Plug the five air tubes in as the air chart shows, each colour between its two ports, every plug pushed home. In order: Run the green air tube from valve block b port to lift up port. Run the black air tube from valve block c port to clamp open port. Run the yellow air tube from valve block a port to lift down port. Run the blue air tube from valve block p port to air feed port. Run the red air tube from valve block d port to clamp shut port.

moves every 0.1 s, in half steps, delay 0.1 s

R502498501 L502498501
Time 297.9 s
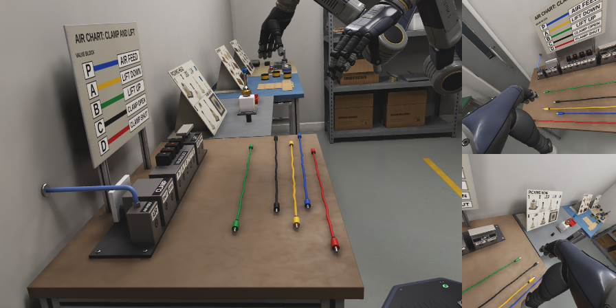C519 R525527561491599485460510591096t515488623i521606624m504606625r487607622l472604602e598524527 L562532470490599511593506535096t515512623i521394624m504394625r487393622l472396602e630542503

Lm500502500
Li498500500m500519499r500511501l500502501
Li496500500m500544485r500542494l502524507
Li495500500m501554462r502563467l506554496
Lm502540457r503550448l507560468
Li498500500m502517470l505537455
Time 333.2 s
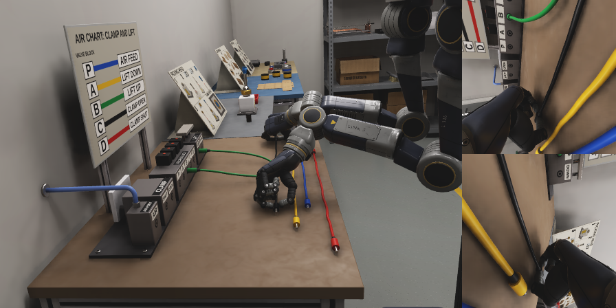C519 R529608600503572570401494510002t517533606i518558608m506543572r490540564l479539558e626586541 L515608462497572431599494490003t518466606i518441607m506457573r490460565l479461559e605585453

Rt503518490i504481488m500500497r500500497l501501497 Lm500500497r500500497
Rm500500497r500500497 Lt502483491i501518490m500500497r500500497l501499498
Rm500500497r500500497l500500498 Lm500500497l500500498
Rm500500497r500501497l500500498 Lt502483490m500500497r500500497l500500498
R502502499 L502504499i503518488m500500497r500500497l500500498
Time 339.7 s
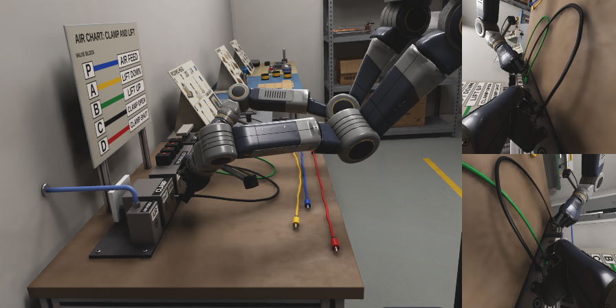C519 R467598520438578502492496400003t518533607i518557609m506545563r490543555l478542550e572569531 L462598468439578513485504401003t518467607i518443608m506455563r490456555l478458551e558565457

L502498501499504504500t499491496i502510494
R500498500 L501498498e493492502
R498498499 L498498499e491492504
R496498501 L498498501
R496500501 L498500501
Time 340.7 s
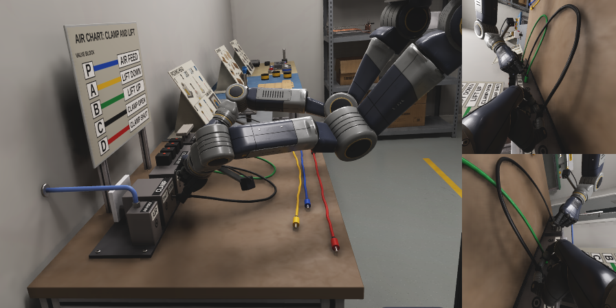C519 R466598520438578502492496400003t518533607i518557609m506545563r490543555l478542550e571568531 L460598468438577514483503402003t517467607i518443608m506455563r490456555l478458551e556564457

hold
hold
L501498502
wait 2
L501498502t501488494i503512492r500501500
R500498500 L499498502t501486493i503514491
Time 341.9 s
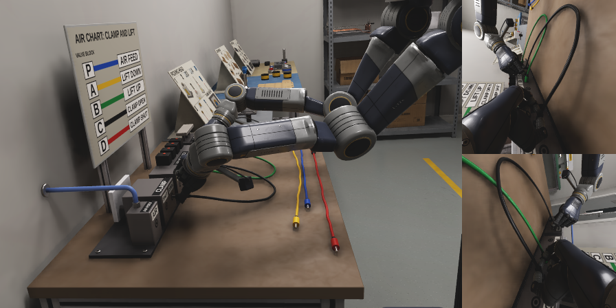C519 R465598520438578502492496400003t518533607i518557609m506545563r490543555l478542550e569567532 L459598468437576514482503402003t518467607i519443608m506455563r490457556l478458551e555563457

R486498506501502504500t500515491i504482488 L485498500t501480488
R484498506t500517490i503481487 L482496499499500502500
R481498507t500518489i503480486 L480496499
R479498509 L478498498
R479498509 L478498498
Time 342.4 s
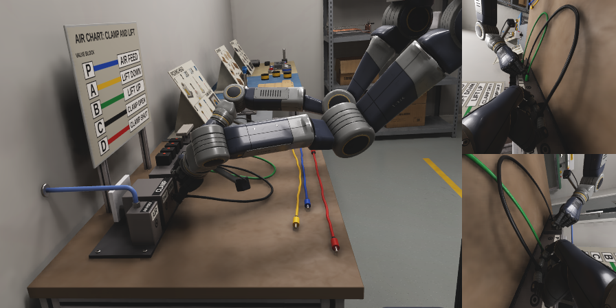C519 R463598521436577502493497400003t518534606i519557609m506545563r490543555l478542550e567566532 L457598468437576515482504402003t520467607i519443607m506455563r490457556l478458551e553561455

R483498510 L480498497
R481498509t502518490i503481487
L480498497t500479487i504517489
hold
R483498510
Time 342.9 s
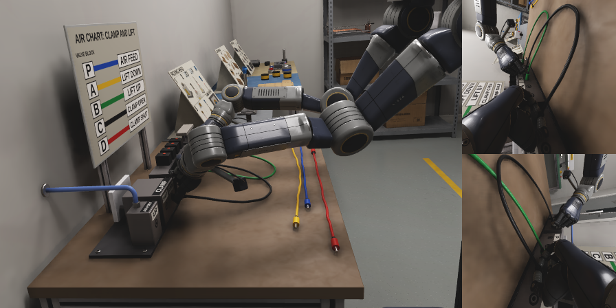C519 R462598521436577502493497400003t519534606i519558609m506545563r490543555l478542550e567565533 L456598468437576515481504402003t521467607i519443607m506455563r490457556l478458551e552560455

hold
L487500496499498502500
R490498508 L492500498
R497498503 L498500499
R504498501 L504500501
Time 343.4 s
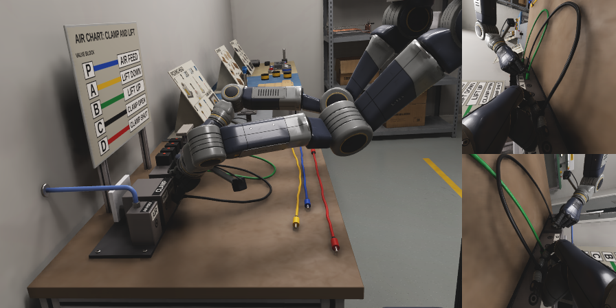C519 R462598521436577503493497400003t519534606i519558609m506545563r490543555l478542550e568566532 L456598468436576514482504402003t522466607i518443608m506455563r490457556l478458551e553561456

R511500499 L510500501
R513500497 L514500502
R513500497t501514492i503484489 L514500502
R513498497 L514500502
Rt502516490i504482488
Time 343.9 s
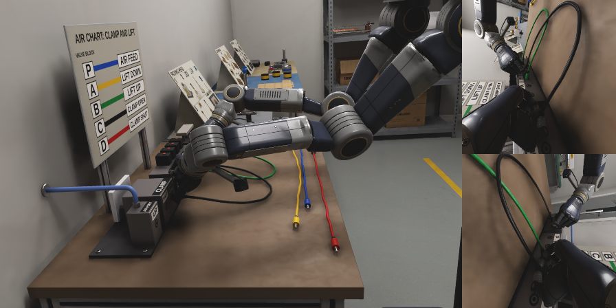C519 R463598521436577503491497400003t518534606i519558609m506545563r490543555l478542550e570568532 L456598468436575514483503402003t520466607i518443608m506455563r490457556l478458551e555563457

Rt503518489i504481486
hold
Rt502514493i503485490 Lt500485491i503514491
R507498498t501505497i501494497 L508498502t500495497i501505497
R504498499t500499500i500501500 L503498503t501501500i500499500
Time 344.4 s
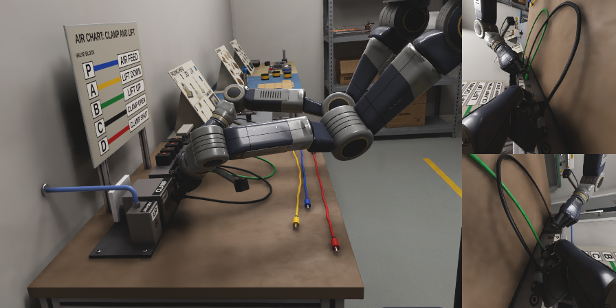C519 R463598521436577503492497400003t517534607i519557609m506545563r490543555l478542550e570568532 L457598468436575514483503402003t519466607i518443609m506455563r490457556l478458551e555563456

Rt500498500i499503500 Lt501502500i500498500
Rt500496501i499504499 L506498502t500504501i499496500
R513494497t500495501i499504500 L515494500t500504500i499495500
R524484496t499489499i499512499m500499505r500498504l500498504 L523484498t498511499i499488499m500501505r500502504l500501504
R532466496t498486501i498516499m500498507l500499503 L532466496500496500500t496512499i498483499m500502507r500501503l500501503
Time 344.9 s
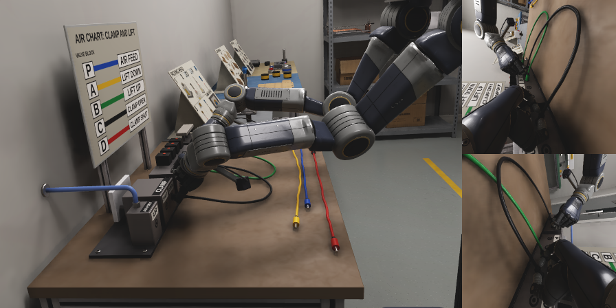C519 R465597520436577503492497400011t517528608i518563609m506545563r490543556l478542550e571569531 L459597468436576514482503402010t519471608i518438609m506455563r490457556l478458551e556564457

R537452500500504500500t499490501m500498507r500498507l501498506 L535454495499490502500t497510500m500502507r500502506l501502505
R548454515500514500500t499495500m500500506r500500504l501499503e532520488 L539458494499480502500t498505500i499493500m500500506r500501504l500500503e537520525
R558466530500524500500i500502499m500500504r500500502l500500502e547528488 L544468491500470500500m500500505l500500503e550526528
R558480539499530502500t500500499m500500503r500500502l500500502 L546480490500466500500r500500502l500500503
R555492540501534502500 L547490488500464500500r500500502l500500502
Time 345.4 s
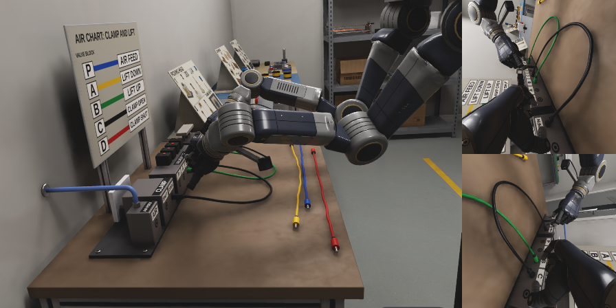C519 R477587525437576511479497402029t516516607i516578608m506543573r490541562l478540556e583576529 L469587466434575502500503400029t516483607i516422608m506457573r490460562l478460557e569571463

R553498540502536501500r500500502 L545496487500464500500r500500502
R551498539500536500500r500500502l500500502 L545498486499466502500r500500502l501500501
R551498539502536501500 L545498486499466502500r500500502l501501501
R551498539501536502500r500499501 L545498486500464500500
R551498539501536502500l501500500 L545500486500464500500
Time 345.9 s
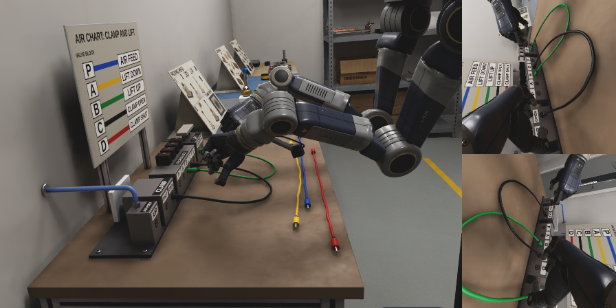C519 R492586537443575532448497415029t516517607i516578607m506543574r490541566l478539559e600583531 L481586462436575480533503406029t516483607i516422608m506457574r490460566l479460559e588580461

R553500540502534501500 L545500487499466502500e561518482
R551500539502534501500 L545498486499466502500
R551498541500536500500 L545498486500464500500
R551498541500536500500 L544500485500464500500
R551500539501536502500 L543500487500464500500
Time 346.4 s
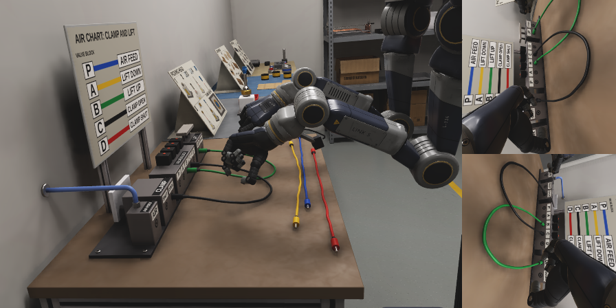C519 R506586549456575550422497437029t516517607i516578607m506543574r490540566l479539559e614586537 L494586457446574460563504422029t516483607i516422608m506457574r490460566l479461559e604585453

R551500539501536502500 L544500485500464500500
R551498541502536501500 L544500485500464500500
R551498541502536501500 L544502485500464500500
R551500541500536500500 L544504485500464500500
R549504540500536500500 L541510486500464500500
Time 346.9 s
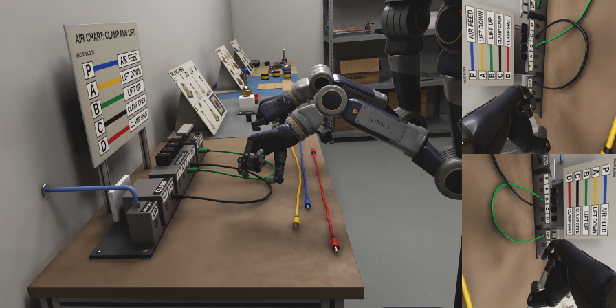C519 R521586561474574563406496467029t516517607i516578607m506543574r490540566l479539559e625586543 L506586452462574444585504447029t516483607i516422608m506457574r490460566l479461559e610586442

R549510540502536501500 L539516486500464500500
R547518540502536501500 L539522486500464500500
R546528537502534501500 L537526487500466500500
R542540534500526500500 L535532487499470502500
R538544529500518500500 L532538488499474502500
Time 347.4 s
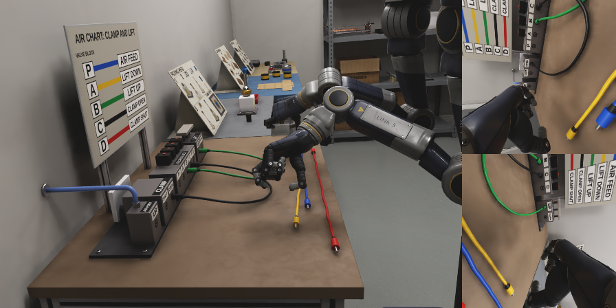C519 R534591572495573568400495499029t516517607i516578607m506543574r490540566l479539559e634584549 L517592448481573435597505478029t516483607i516422608m506457574r490460566l479461559e610586434

R528538520500510500500 L528534489500484500500
R519526514 L521524491501494498500
R512516508e516492517 L514516494
R507508504 L509510498
R504504501 L504504499
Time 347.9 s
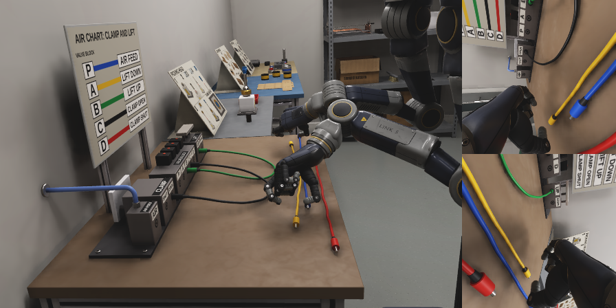C519 R540599576500573568400495505029t516517607i516578607m506543574r490540566l479539559e640582554 L523599446488573433599505487029t516483607i516422608m506457574r490460566l479461559e610585427

R504502501
L502500499
R502500501
hold
hold
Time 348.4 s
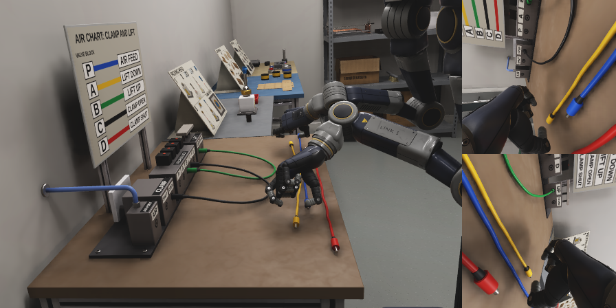C519 R540600577500573568400495505029t516517607i516578607m506543574r490540566l479539559e641582554 L523600446488573433599505487029t516483607i516422608m506457574r490460566l479461559e610585426

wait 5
R501502502501500498500t501506499i501492500 L501504496t501494500i501507500
R501508504501500496500i501490500 L502510494500502500500i501510500
R500510506500500494500i501495500 L502512492500504500500t501495499i501505499
R500510506498500491500t500502500i500496500 L502510492500504500500i501504500e496496470
R501510504500500492500 L502510494500504500500i500502500e495496472
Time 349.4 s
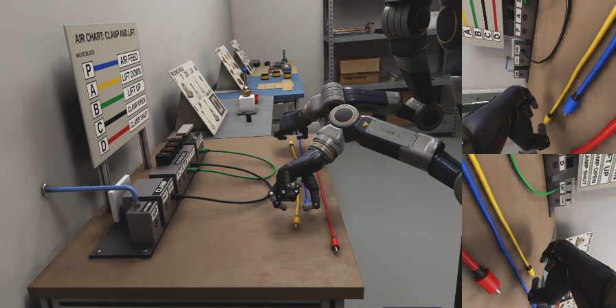C519 R540602578503573568400500505019t517523606i517569607m506543574r490540566l479539559e639582553 L523602444486573433599505485019t517477606i517430607m506457574r490460566l479461559e610584422

R501510504500500492500t500499500 L502510494500504500500t500501500e498496477
R500510506500500492500t500503499i501495499 L502510494500504500500t500497499i501505498m500500499r500500499e501494480
R498510506500500494500t500502500i500500501 L503510497500504500500t500498500i500501500m500500501r499500500e501494482
R499510504499500496500t500504499i500497499 L503510497t500496499i500504499m500500499e502496486
R501512502t500502500i499502500 L501510496t500498501i499498501m500500501e501498490
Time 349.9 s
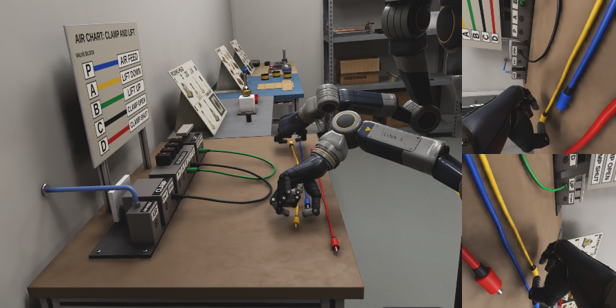C519 R540605580508573568400507505014t517525606i517566608m507543574r490540566l479539559e636583551 L523605443484573434598505482014t517475606i517434607m506457574r490460566l479461559e610583416

R501512502i500502500 L501512496e502500492
R502510501 L502512499
R502510501 L502510501i500499500
R502510501 L502510501
R502508501
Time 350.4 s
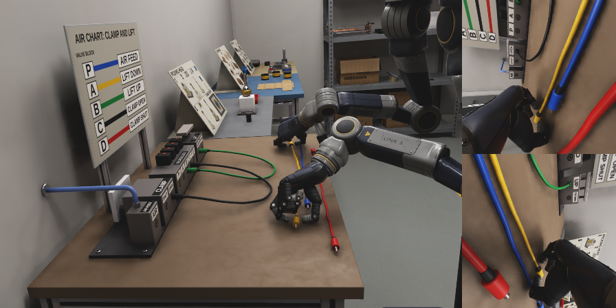C519 R540608580508573568400506505013t517527606i517567607m507543574r490540566l479539559e637583551 L523608443484573434598505482014t516473606i517432608m506457575r490460566l479461559e610583415

L501504498t502501500
Ri500500501
hold
Rt501504500i500497501 Lt502497501i500504500
Ri500496501 Lt502496501
Rt501504500 Li500505500
